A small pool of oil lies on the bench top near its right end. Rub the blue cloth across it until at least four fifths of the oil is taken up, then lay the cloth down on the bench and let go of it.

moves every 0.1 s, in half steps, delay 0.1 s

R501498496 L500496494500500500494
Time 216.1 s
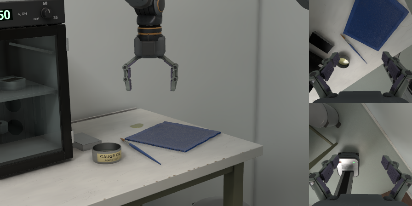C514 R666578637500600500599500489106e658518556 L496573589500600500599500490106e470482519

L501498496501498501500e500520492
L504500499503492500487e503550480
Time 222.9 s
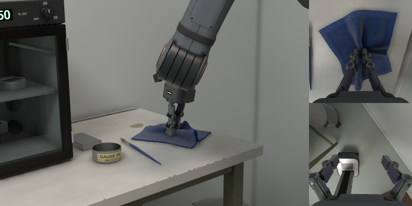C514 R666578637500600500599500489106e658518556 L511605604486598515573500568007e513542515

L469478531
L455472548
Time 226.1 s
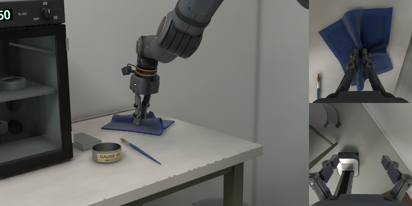C514 R666578637500600500599500489106e658518556 L489605631485598515572500569007e513531546

L516504462
hold
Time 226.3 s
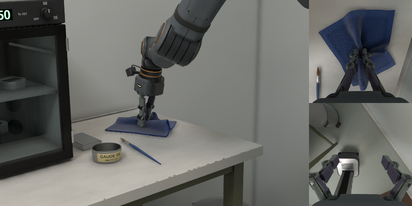C514 R666578637500600500599500489106e658518556 L491605627485598516572500569007e512534539

hold
hold
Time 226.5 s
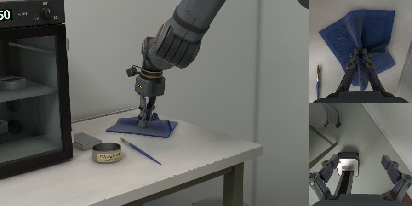C514 R666578637500600500599500489106e658518556 L491605626486598516572500569007e511535537

hold
L507496487497500500500
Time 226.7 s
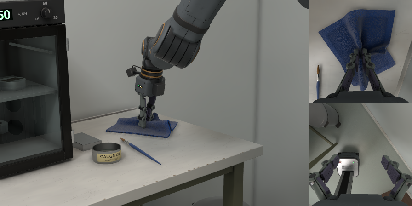C514 R666578637500600500599500489106e658518556 L491605626486598515572500569007e511535537

L517488477
L538478459
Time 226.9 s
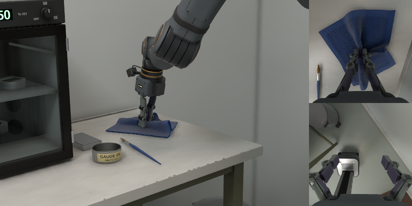C514 R666578637500600500599500489106e658518556 L492605625486598515572500569007e511535537

L557472444
L570476431
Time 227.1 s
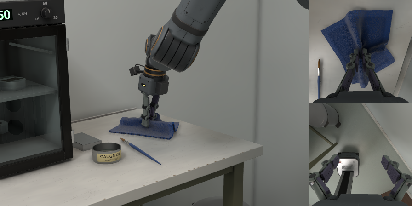C514 R666578637500600500599500490106e658518556 L495603622486598514572501569007e510536534

L574488427
L570504431
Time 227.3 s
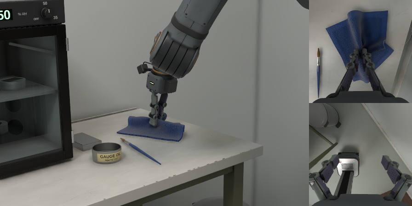C514 R666578637500600500599500489106e658518556 L501601615485598515573500569007e510538527

L560516441
L544518456
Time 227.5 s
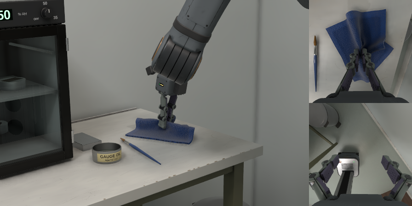C514 R666578637500600500599500489106e658518556 L508601609485598515573500569007e510540521

L528514472
L514506486
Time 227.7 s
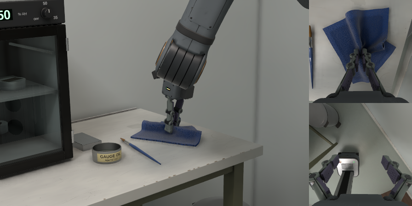C514 R666578637500600500599500489106e658518556 L511603606485598515572501569007e512542517

hold
hold
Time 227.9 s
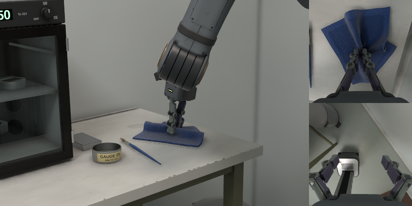C514 R666578637500600500599500489106e658518556 L512604605486598515572500569007e513543515

hold
L500500497500500500515
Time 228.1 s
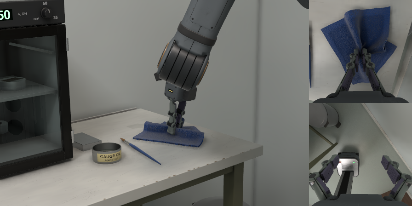C514 R666578637500600500599500490106e658518556 L512604605486598514572500569007e513543515

L500498497500500500537
L500496497
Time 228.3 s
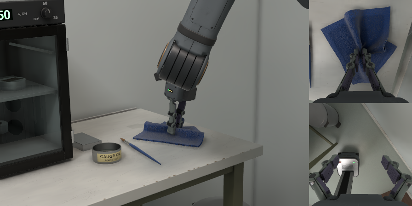C514 R666578637500600500599500490106e658518556 L512604605486598514572500569011e513543515

L501492499500500500540
L501484499500500500540
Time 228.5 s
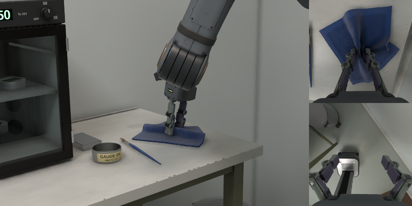C514 R666578637500600500599500490106e658518556 L512604605486598514572500569030e513543515

L501472499501500501540
L501450499501500501531
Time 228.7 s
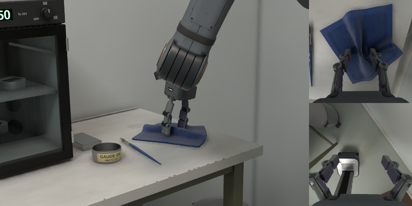C514 R666578637500600500599500489106e658518556 L512602605486598514572501569058e513542515

L501428499500500500531
L500406500
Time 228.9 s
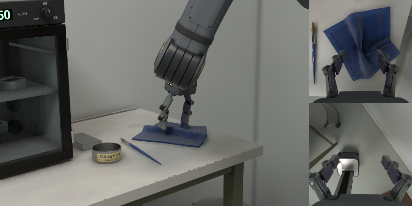C514 R666578637500600500599500489106e658518556 L513598605485598515572500569086e512542515

L500396500
L499412499
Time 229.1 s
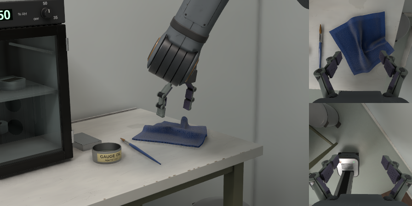C514 R666578637500600500599500489106e658518556 L512589605485598515572500569096e508540516

L500438497500500500500
L500468497
